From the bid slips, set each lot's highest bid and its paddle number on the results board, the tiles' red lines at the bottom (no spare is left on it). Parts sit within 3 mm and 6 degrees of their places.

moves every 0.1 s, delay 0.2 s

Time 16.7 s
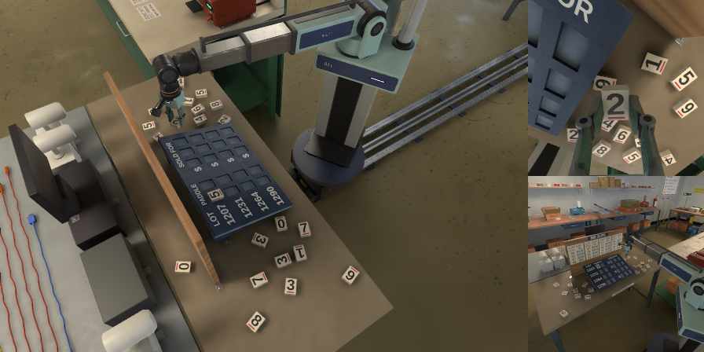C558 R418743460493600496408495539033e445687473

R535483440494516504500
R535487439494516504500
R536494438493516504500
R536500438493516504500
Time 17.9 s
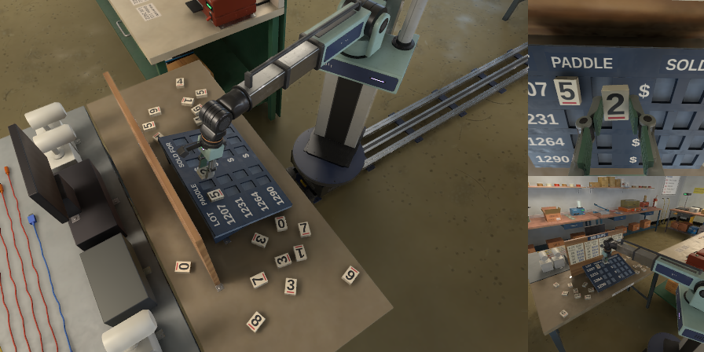C558 R451738401475596485443498582033e482685428

hold
hold
hold
R499505500
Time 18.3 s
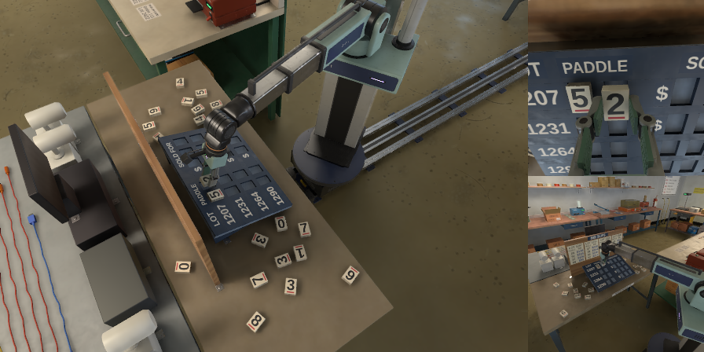C558 R453741398474595483447500585033e484688426

R498510499
R497512498
R497511498
R498509499
R498508499500500500510
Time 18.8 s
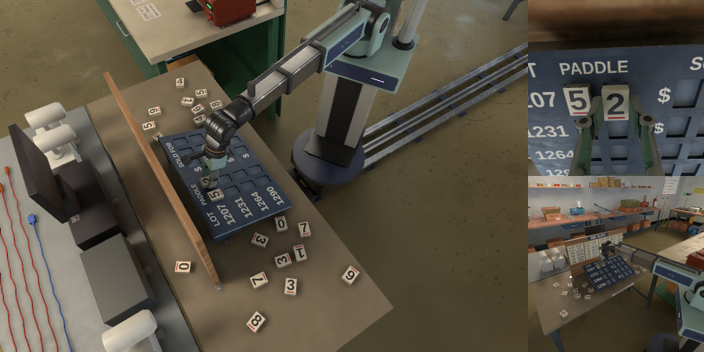C558 R452743397474595483447500585033e483690425

R499505499500500500506
hold
hold
R500499500
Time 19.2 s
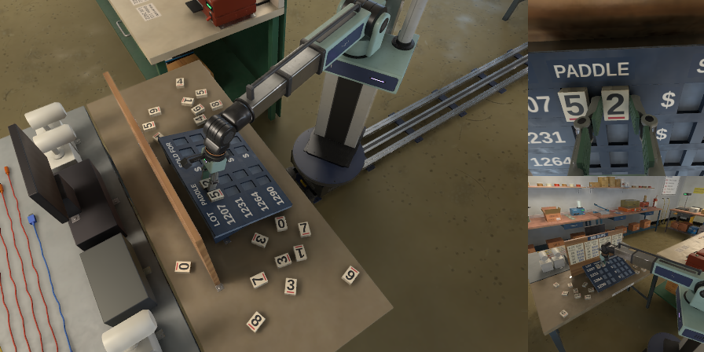C558 R451746397474595484447500585043e483693425

R501493502
R501486505
R493478516501500499500
R483475527501499499520
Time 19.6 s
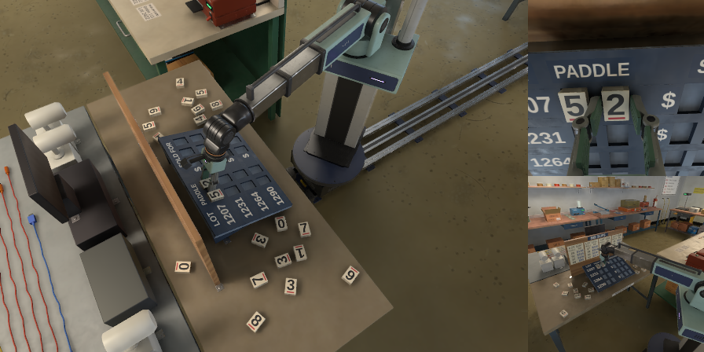C558 R451746397474595484447500585039e483692425

R470477539502497498500
R461480545503496497500
R456484549504495496500
R453487551505494496500
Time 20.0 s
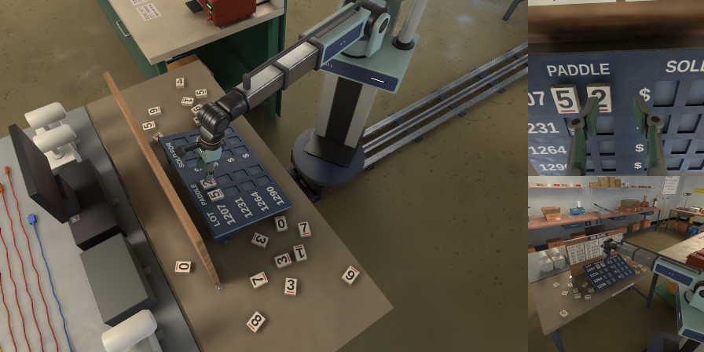C558 R447738404475596484446500584056e479686431

R452490552505494496500
R452493552505494495500
R451497551505494495500
R451500552505494495500
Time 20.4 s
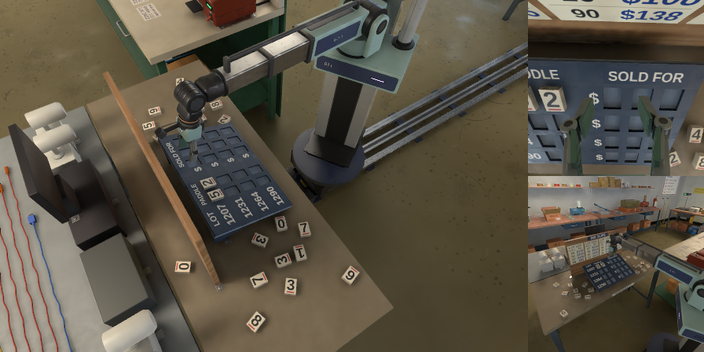C558 R432733421481597488441499581059e463680444

R452503552504494496500
R452507552504495496500
R453513550504494496500
R454521548505494495500
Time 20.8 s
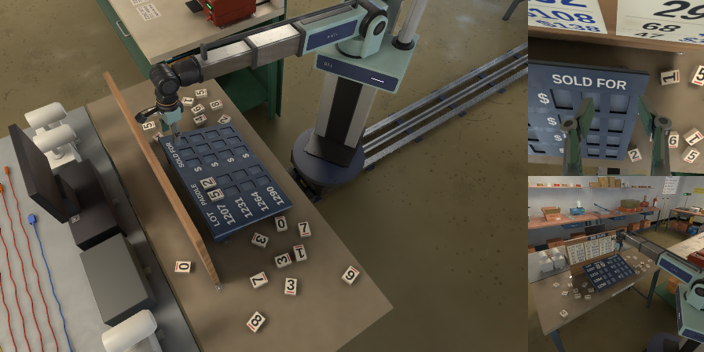C558 R416733438487599491435498576059e445679456

R459533543505494495500
R465543538504494495500
R475553528504494495500
R483555519504495496500
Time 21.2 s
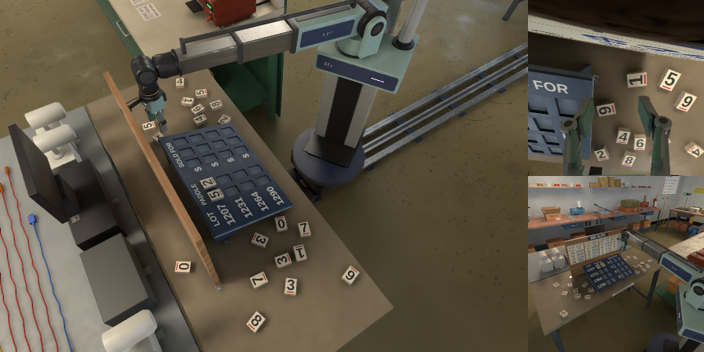C558 R401739454493600495430498571059e427684468

R491547510503496497500
R496535505502497498500
R499519502
hold
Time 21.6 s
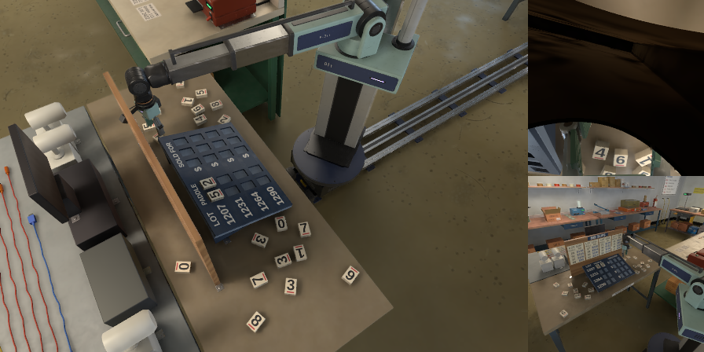C558 R394756462499600499426499567059e418699472

hold
hold
R500510499500500499500
R501519499
